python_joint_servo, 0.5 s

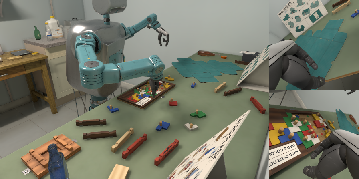R joints 87 58 -80 108 109 -65 -53, 457 -189 850, 1 -1 -100, -9 100 -1, 12, tips 15 28 125, 15 66 125, 7 44 74. L joints 143 111 -103 133 82 -83 22, 381 440 974, 0 0 -100, -100 0 0, 12, tips 15 -27 125, 15 -66 126, 6 -44 74. Torso joints 202. Base. Camera 657 -1071 1310, -30 85 -43, 95 32 -3
right.servo_j([1.517, 1.018, -1.389, 1.889, 1.905, -1.133, -0.923])
right.gripper.move(0.012)
right.move_thumb(0.015, 0.028, 0.125)
right.move_index(0.015, 0.066, 0.125)
right.move_middle(0.007, 0.044, 0.074)
left.servo_j([2.490, 1.946, -1.802, 2.317, 1.431, -1.443, 0.383])
left.gripper.move(0.012)
left.move_thumb(0.015, -0.027, 0.125)
left.move_index(0.015, -0.066, 0.126)
left.move_middle(0.006, -0.044, 0.074)
torso.move(0.202)
base.move(0.000, 0.000, 0.000)

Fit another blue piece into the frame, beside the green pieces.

right.servo_j([1.512, 1.073, -1.339, 1.490, 2.060, -1.367, -1.351])
left.servo_j([2.490, 1.944, -1.800, 2.317, 1.431, -1.446, 0.384])
left.gripper.move(0.013)
left.move_index(0.015, -0.066, 0.125)
left.move_middle(0.007, -0.044, 0.075)
